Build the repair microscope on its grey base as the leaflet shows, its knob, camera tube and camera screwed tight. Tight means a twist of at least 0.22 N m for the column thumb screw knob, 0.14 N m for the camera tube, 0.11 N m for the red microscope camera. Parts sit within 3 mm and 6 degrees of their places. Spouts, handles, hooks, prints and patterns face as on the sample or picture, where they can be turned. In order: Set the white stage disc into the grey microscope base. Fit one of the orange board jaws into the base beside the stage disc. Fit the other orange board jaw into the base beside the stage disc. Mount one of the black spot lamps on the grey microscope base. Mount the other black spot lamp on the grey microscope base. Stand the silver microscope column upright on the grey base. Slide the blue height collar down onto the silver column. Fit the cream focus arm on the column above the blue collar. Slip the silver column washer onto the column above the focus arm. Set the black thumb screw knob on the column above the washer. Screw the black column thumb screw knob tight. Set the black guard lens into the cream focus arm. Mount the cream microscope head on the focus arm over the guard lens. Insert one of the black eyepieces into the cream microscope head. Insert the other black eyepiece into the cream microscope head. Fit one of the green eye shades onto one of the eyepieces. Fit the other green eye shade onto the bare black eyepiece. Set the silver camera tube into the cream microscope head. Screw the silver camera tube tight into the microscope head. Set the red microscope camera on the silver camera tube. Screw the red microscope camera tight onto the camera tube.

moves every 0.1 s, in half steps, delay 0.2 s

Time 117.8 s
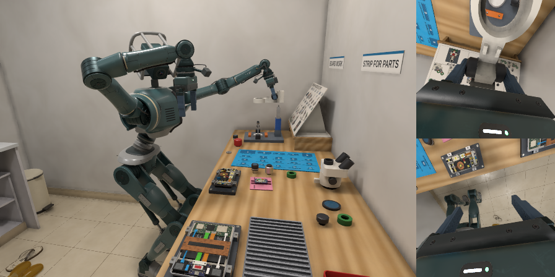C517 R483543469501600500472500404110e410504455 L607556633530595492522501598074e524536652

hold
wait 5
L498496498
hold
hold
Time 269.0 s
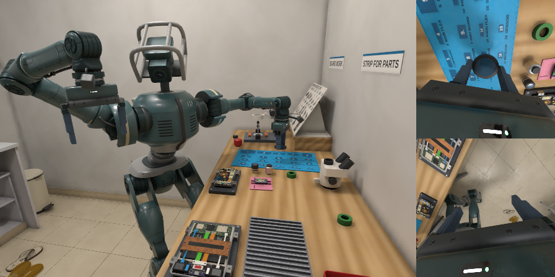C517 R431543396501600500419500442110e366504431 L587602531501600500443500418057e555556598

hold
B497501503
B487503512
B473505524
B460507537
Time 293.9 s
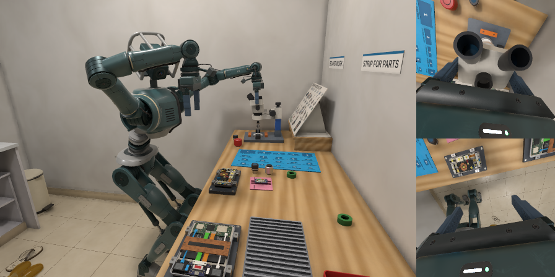C517 R487543470500600500477500403110e414504453 L579562638504600499519500598102e508522665

L498504500
L498502500
L498502500
hold
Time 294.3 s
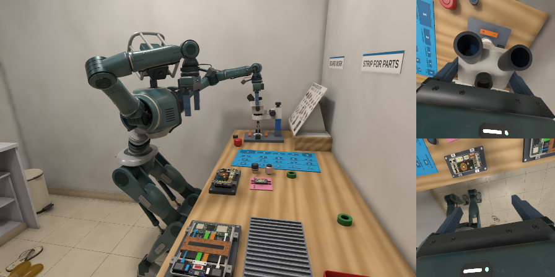C517 R487543470500600500477500403110e414504453 L579564638504600499519500598102e508522666

L500496498
hold
hold
L498496498
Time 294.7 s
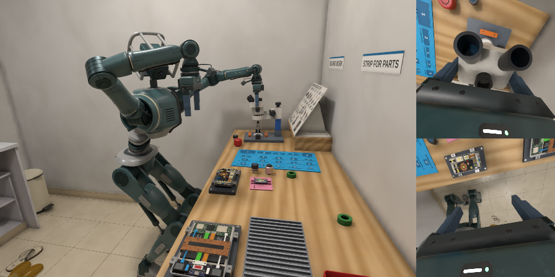C517 R487543470500600500477500403110e414504453 L579565638504600500519500598102e508523666

L498502498
L498506500
L500504500
L500500498
hold
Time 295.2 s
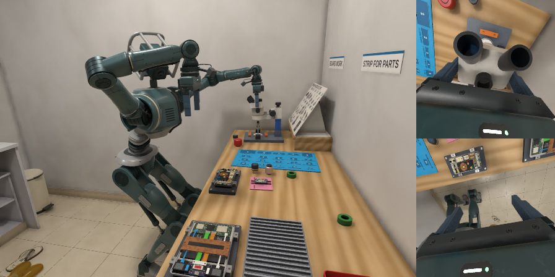C517 R487543470500600500477500403110e414504453 L579567638504600499519500598102e508523667

hold
hold
L498500498500500500510
L498498498
hold
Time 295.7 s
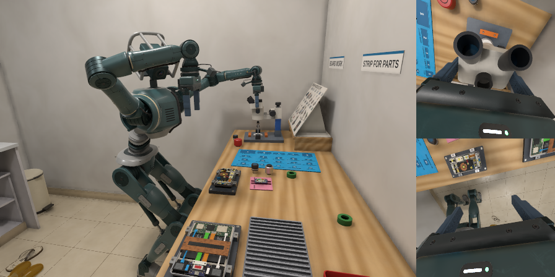C517 R487543470500600500477500403110e414504453 L579567638504600499519500598102e508524666

L500500502
hold
hold
hold
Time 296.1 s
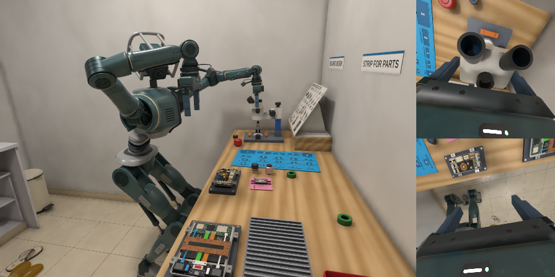C517 R487543470501600500477500403110e414504453 L579567638504600499519500598110e508523666

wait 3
L500502500
hold
L502502502
hold
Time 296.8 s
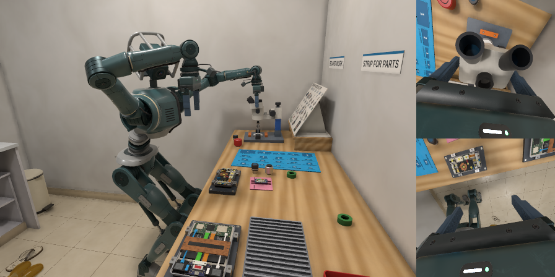C517 R487543470501600500477500403110e414504453 L579567638504600499519500598110e508524667

L500500500
L500496498e498494498
L498482500e497486495
L498464500
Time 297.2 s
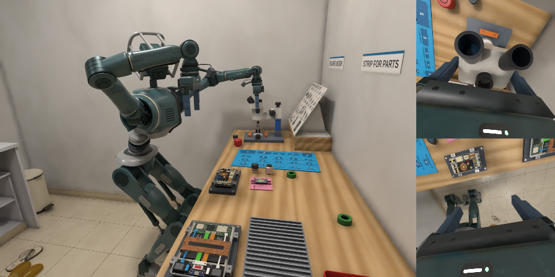C517 R487543470501600500477500403110e414504453 L579568638504600499519500598110e508524666

L498442498500498500500
L498430498
L498436498
L498454500
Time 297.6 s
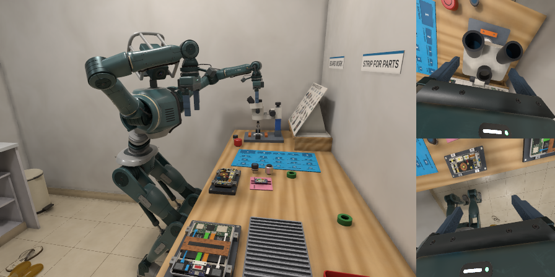C517 R487543470501600500477500403110e414504453 L579559638504600499518500598110e508520664

L498476500
hold
hold
hold
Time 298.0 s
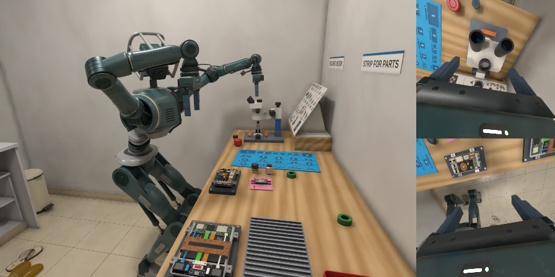C517 R487543470501600500477500403110e414504453 L578550638504600499518500598110e508517661

B499498496
B497493484
B494486467
B490479451
B487474439
